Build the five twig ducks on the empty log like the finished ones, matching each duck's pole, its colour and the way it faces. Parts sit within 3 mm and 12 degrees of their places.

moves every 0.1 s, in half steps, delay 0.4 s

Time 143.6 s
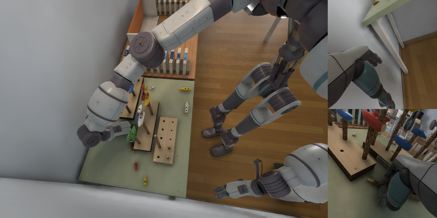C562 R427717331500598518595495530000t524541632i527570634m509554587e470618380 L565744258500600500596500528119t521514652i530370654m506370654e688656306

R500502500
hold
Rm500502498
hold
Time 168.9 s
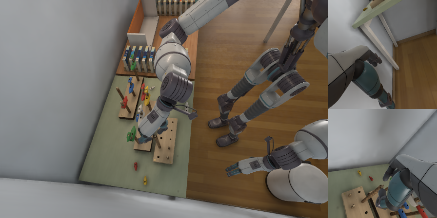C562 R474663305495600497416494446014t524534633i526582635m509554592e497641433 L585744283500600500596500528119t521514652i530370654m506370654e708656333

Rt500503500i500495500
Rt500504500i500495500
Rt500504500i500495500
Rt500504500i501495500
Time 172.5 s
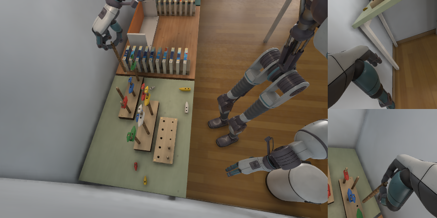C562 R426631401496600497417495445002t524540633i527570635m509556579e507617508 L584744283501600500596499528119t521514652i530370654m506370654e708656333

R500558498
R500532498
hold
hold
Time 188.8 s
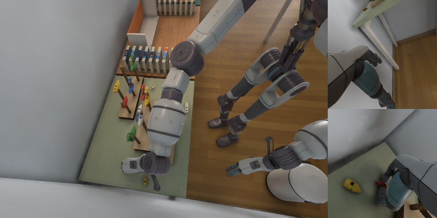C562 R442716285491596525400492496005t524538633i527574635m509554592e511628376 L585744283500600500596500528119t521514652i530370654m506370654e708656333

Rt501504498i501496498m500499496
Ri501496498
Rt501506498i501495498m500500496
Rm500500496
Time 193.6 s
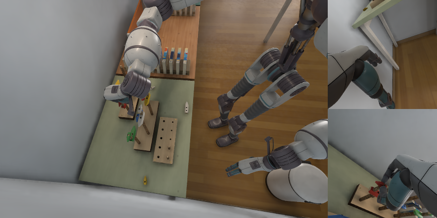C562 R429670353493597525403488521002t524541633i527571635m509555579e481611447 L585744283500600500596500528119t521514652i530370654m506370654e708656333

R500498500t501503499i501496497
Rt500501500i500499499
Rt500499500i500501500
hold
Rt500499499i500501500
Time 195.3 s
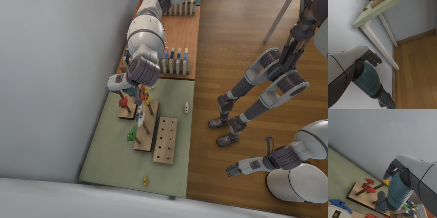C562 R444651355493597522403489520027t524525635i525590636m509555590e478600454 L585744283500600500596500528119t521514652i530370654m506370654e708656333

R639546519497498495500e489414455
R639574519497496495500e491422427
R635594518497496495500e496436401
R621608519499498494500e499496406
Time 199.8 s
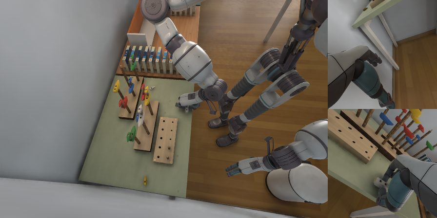C562 R513712364496599514401494513007t524537633i527574635m509554580e479603428 L585744283500600500596500528119t521514652i530370654m506370654e708656333

R374390556e503380623
R372388555500502500500e515388624
R374390556e525400617
R374394556500504500500e532412609
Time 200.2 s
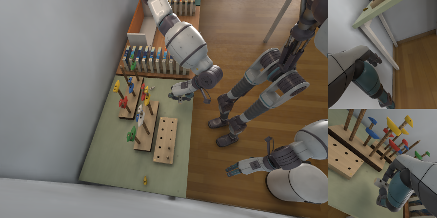C562 R501692370496599514401494514007t524537633i527574635m509555579e475584441 L584744283500600500596500528119t521514652i530370654m506370654e708656333

R372410557e535430595
R372428557e534452581
R374460556502502502500e526476563
R374480554500502502500e521492547
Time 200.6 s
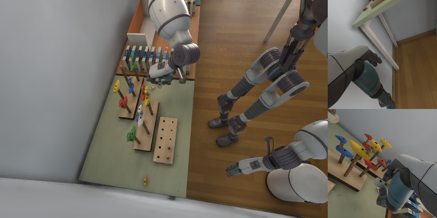C562 R471667383496599514401494515007t524537633i527574635m509555579e479556472 L585744283500600500596500528119t521514652i530370654m506370654e708656333

R385496550500502502500e513502533
R401500543500502502500e509504524
R435502529
R464498515
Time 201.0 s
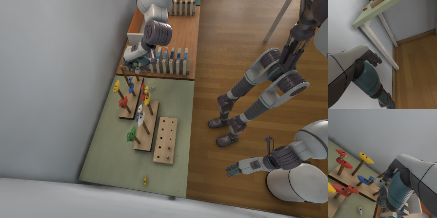C562 R445654394497599515402494517007t524537633i527574635m509555579e485549486 L585744283500600500596500528119t521514652i530370654m506370654e708656333

R489502504
hold
hold
hold
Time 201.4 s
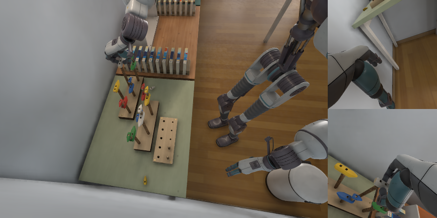C562 R428654402497599515402495518007t524537633i527574635m509555579e486550489 L584744283500600500596500528119t521514652i530370654m506370654e708656333

hold
hold
R500502500500502500500
R500506500
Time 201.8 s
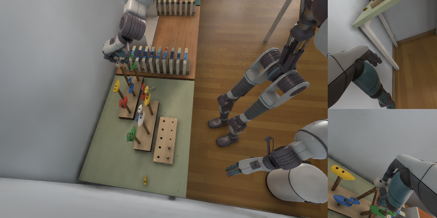C562 R427654403496599515402494518007t524537633i527574635m509555579e487550489 L585744283500600500596500528119t521514652i530370654m506370654e708656333

R498512498500504500500
R498514500500504498500
R498512500500506498500
R498510500
R500512500
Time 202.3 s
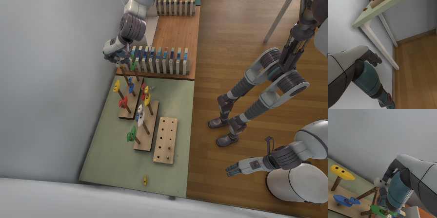C562 R426655403497599515402494519007t524537633i527574635m509555579e486551488 L585744283500600500596500528119t521514652i530370654m506370654e708656333

R500512500502502500500
R500512500t502508497m500501500e498514500
R500512500500500500500e499520504
R500514502e500520508
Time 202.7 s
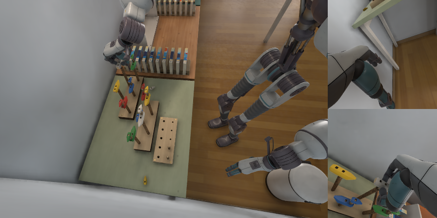C562 R426658402498599515403494522007t524537633i527574635m509555579e485553487 L585744283500600500596500528119t521514652i530370654m506370654e708656333

R500514502e499518504
R500510500e499516504
R500506498
hold
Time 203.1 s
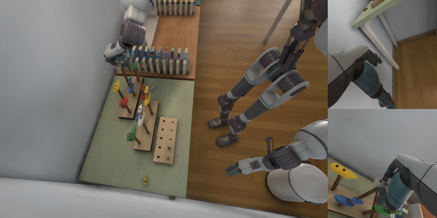C562 R426660402498599516403494523008t524537633i527574635m509556578e485555487 L584744283500600500596500528119t521514652i530370654m506370654e708656333

R500500500
hold
hold
hold
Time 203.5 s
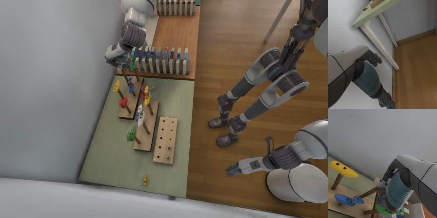C562 R426661402498599515403494523008t524537633i527574635m509556579e485558488 L585744283500600500596500528119t521514652i530370654m506370654e708656333

R500500500
hold
Rt501506498i501494498
Rt500502499i500498499
R500498500t500499500i500501500
hold
Rt500499500
Rt500499500i500500499
R500500498t500496500i500503499
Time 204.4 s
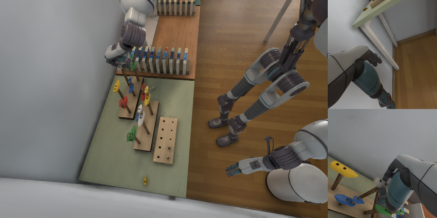C562 R426661403498599515403494522009t524537633i526576635m509556579e485558488 L585744283500600500596500528119t521514652i530370654m506370654e708656333

R504490493t500493500i499509499m500499504
R510476484t500493500i499510500m500498508
R523446456498500502500t500498500i499506500m500498509
R540424427t500501500i500502501m500499509e490462461
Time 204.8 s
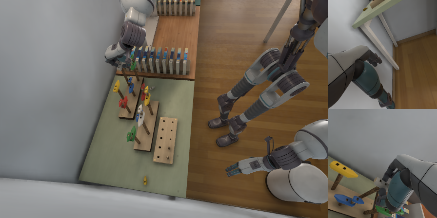C562 R426661402498599515403494522011t524534633i526577635m509556579e485558488 L585744283500600500596500528119t521514652i530370654m506370654e708656333

R553418401498500502500t500503500m500500506e483456435
R563428384496500499500m500501504e480460420
R566454379496500499500m500501502e476476407
R565474377496498501500e476488399
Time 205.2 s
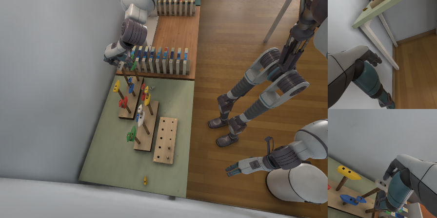C562 R431652394497599514403494523020t524529633i525586635m509554588e484554484 L584744284500600500596500528119t521514652i530370654m506370654e708656333

R564494379496498501500e478500391
R564496379496500501500m500500501e480504388
R566500379496500501500e485508385
R568502379e491510384
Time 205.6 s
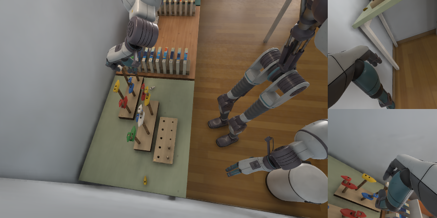C562 R444641370496599511403493522018t524531633i526586635m509555592e479548466 L585744283501600500596499528119t521514652i530370654m506370654e708656333

R564498379496498501500e498510383
R564506379494498501500e504514382
R566528381e507530379
R564540379496500501500e514538374
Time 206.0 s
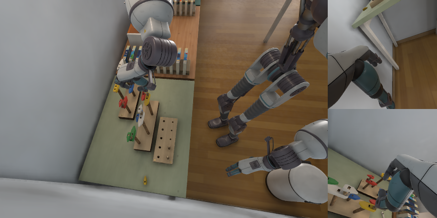C562 R457640345495600508403493523018t524531633i526586635m509555593e476549442 L584744283501600500596499528119t521514652i530370654m506370654e708656333

R566574379496500501500e521560372
R563592382493500503500e528572375
R554594397
R546592416496498501500e526606424
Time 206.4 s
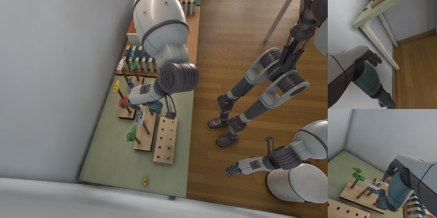C562 R470645320495600505403493522018t524531633i526586635m509555593e478555417 L585744283501600500596499528119t521514652i530370654m506370654e708656333

R533592438496498501500e521642459
R520604461e521664486
R508610481e525664505
R501610494e533656519
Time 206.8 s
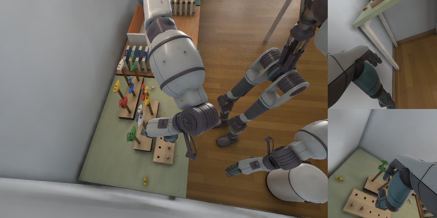C562 R481661299494600503403493522018t524531633i526586635m509555593e482566398 L585744283501600500596499528119t521514652i530370654m506370654e708656333

R498606502e535642526
R497594505e538622524
R497572505e534594521
R497544505e523558515
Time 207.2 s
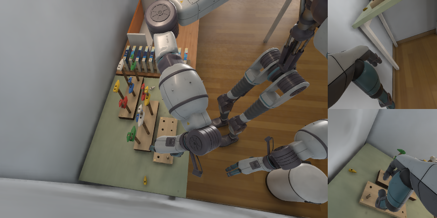C562 R485685291494600502403494522018t524531633i526586635m509555593e489604392 L584744283501600500596499528119t521514652i530370654m506370654e708656333

R495520503e512530511
R497510504498500502500e505514507
hold
hold
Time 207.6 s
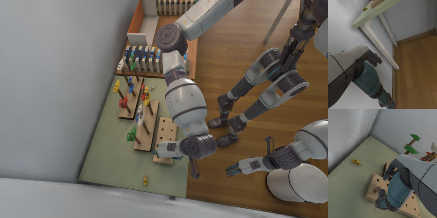C562 R485699291494600502403494522018t524531633i526586635m509555593e495621395 L584744283500600500596500528119t521514652i530370654m506370654e708656333

hold
R500500500
R500500500t500501500i500498500
R500510500t500505500i500495500
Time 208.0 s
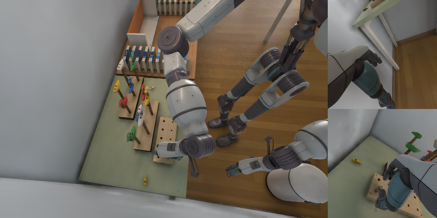C562 R485700292493600501403493522018t524531633i526586635m509555593e497625396 L584744283500600500596500528119t521514652i530370654m506370654e708656333

R500522500i500495500e513528505
R500532500i500495500e523546509
R500534502i501495500e527550510
R498524502t500501500i501495500e523538509
R500516500t500501500i501495500e517528508
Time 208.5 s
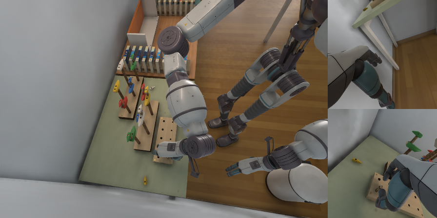C562 R485702291493600501403493522013t524535633i526582635m509555593e498627397 L585744283500600500596500528119t521514652i530370654m506370654e708656333

Rt500502500i500495500
Rt500503500i500495500
Rt500504500i500495500
Rt500504500i501495500
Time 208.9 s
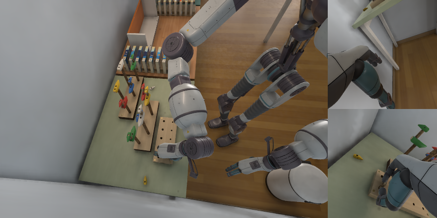C562 R485708292493600501403493522008t524537633i527576635m509555593e502635398 L584744283500600500596500528119t521514652i530370654m506370654e708656333

R500502502t500504500i501495500
Rt500500499i500499499
Rt500502499i500498498m500500498
Rt501505498i501496497m500499496
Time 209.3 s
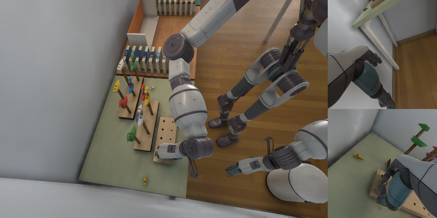C562 R485708292493600501403493522002t524540633i527571636m509555593e503636398 L584744283500600500596500528119t521514652i530370654m506370654e708656333

Rt501505498
R500502500t501506498i501494498m500500496
Rm500500496
Rm500500496
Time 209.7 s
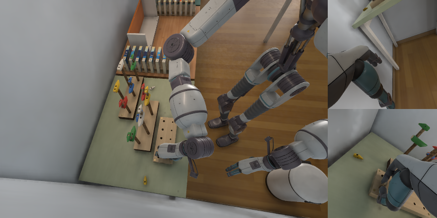C562 R485708292493600501403493522001t524540633i527569635m509555592e503636398 L585744283500600500596500528119t521514652i530370654m506370654e708656333

Rm500500496
Rm500500496
R500498500
R500492500m500500496
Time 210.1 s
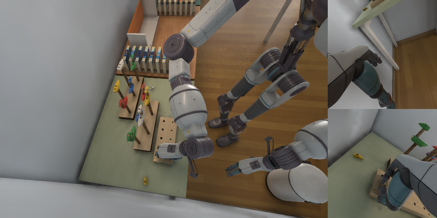C562 R485708292493600501403493522000t524541633i527569635m509554587e503636398 L585744283500600500596500528119t521514652i530370654m506370654e708656333

R500472500
R500442500
R498416500m500501498e477468503
R498400500e473458501
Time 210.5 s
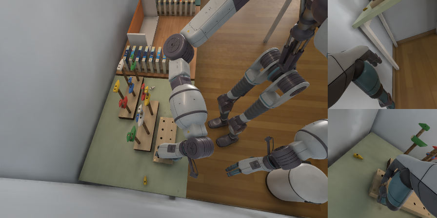C562 R485708292493600501403493522000t524541633i527569635m509554582e503636398 L585744283500600500596499528119t521514652i530370654m506370654e708656333

R487390503e468452506
R465386513e464446515
R433388529e457440532
R400388547e449434551
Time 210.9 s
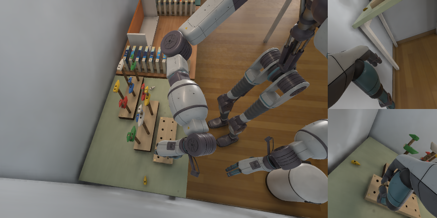C562 R485695292493600500403493522000t524541633i527569636m509555579e500633399 L585744283500600500596500528119t521514652i530370654m506370654e708656333

R385394560e448434565
R381400571e452436576
R388418579e461446582
R394448586e470462588
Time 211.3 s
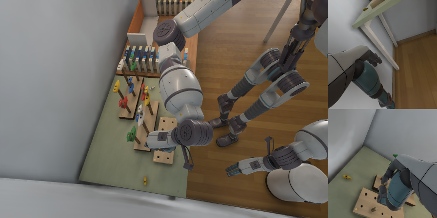C562 R475672296493600501403493522000t524541633i527569636m509555579e492622402 L585744283500600500596500528119t521514652i530370654m506370654e708656333

R405476595500502500500e478476594
R411488602e485484599
R420496608e491490604
R431504616e496494609
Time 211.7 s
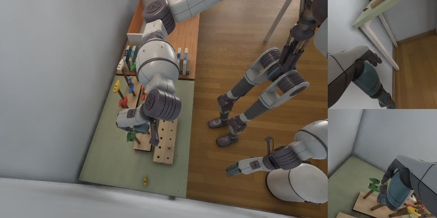C562 R451653311493600501403493522000t524541633i527569636m509555579e483609417 L584744283500600500596500528119t521514652i530370654m506370654e708656333

R440506622e501494615
R447504628e508492618
R457512626e515496615
R467516618e521498606
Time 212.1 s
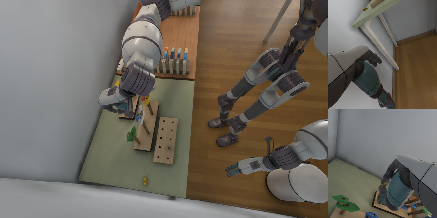C562 R434651332493600501403493523000t524541633i527569636m509555579e479605437 L585744283500600500596500528119t521514652i530370654m506370654e708656333

R479516590
R489510555
R495506523
hold
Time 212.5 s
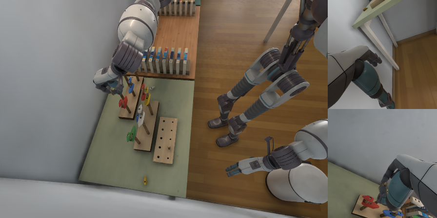C562 R423654361493600501403493523000t524541633i527569636m509555579e482604467 L585744283500600500596500528119t521514652i530370654m506370654e708656333

R500500500502500500500
hold
hold
R500502500500504500500
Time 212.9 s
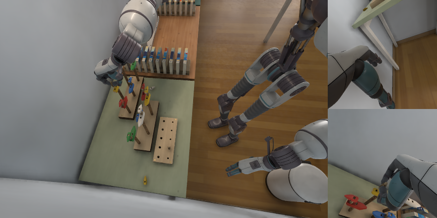C562 R421655369493600501403493523000t524541633i527569636m509555579e484604474 L585744283500600500596500528119t521514652i530370654m506370654e708656333

R500508498502508500500
R500512498502510502500
R498514498502510502500
R498512500502508502500
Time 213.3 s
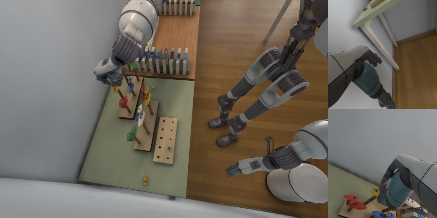C562 R421655369493600501403493524000t524541633i527569636m509555579e484604473 L585744283500600500596500528119t521514652i530370654m506370654e708656333

R500512500
R500512500
R500512500
R500510500
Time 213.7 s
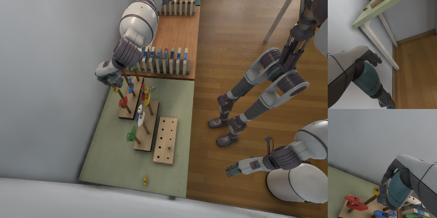C562 R421657369492600503405491530000t524541633i527569636m509555579e484606470 L585744283500600500596499528119t521514652i530370654m506370654e708656333

R500510500
R500508500
hold
hold
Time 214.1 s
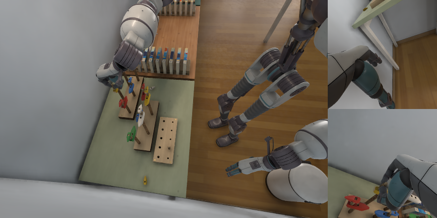C562 R421660369491600503405491530000t524541633i527569636m509555579e484607470 L585744283500600500596500528119t521514652i530370654m506370654e708656333

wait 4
R500498500
hold
hold
hold
Rt501504499i501496498
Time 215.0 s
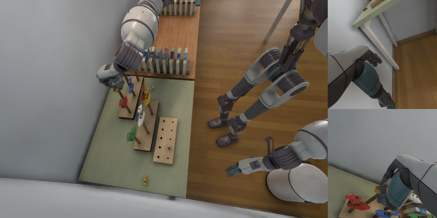C562 R421661369491600503405491530000t524541633i527569636m509555579e484608470 L585744283500600500596500528119t521514652i530370654m506370654e708656333

R500498500t500502499i500498499
Rt500499500i500501500
hold
Rt500499500i500501500
R500500498t500499500i500501500
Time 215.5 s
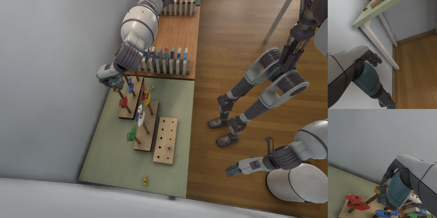C562 R421661369491600503405491530001t524541633i527569636m509555579e484608470 L585744283500600500596500528119t521514652i530370654m506370654e708656333

R504490491498498500500t500497500i499503500e495490495
R509476475t500493501i499508499m500499504e493486486
R520462445496496499500t500491501i498512499m500500507e487488465
R530464414494494501500t500490501i498513500m500501509e486494442
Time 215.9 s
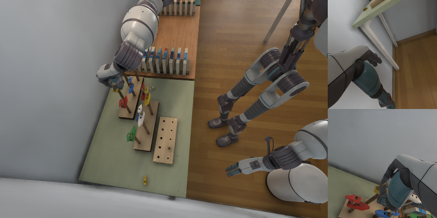C562 R421660369491600503405491530003t524540633i527570636m509555579e484608470 L585744283500600500596500528119t521514652i530370654m506370654e708656333

R537478389492490500500t500493499i499509500m500500508e487504424
R540490376491490502500t500497499m499500507e490508412
R543500370492490500500t500500499m499499505e493514407
R545502372490490500500t500502500i500501500e497514405
